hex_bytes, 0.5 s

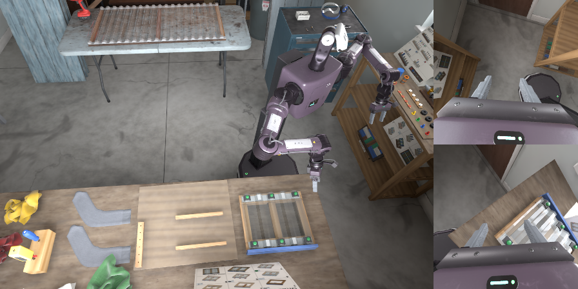R 548 1230 612, 19 87 -46, -47 -33 -82, 80. L 1003 1200 1035, 11 93 -36, -97 1 -26, 62. Base. Camera 1404, 1 82 58, 100 -2 0

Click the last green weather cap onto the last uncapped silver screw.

done
